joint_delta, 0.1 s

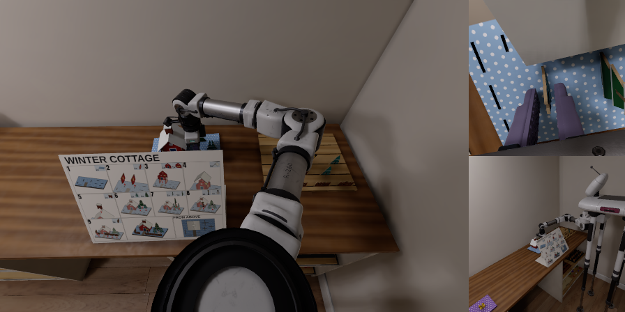R joints 31 87 -99 95 -94 81 -32, 751 150 53, 1 0 -100, 99 11 1, 18. Torso joints 681. Base. Head 0 53. Camera 244 0 665, 61 0 -80, 0 -100 0

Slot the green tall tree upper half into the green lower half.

R504510515506511514500500 B500500500
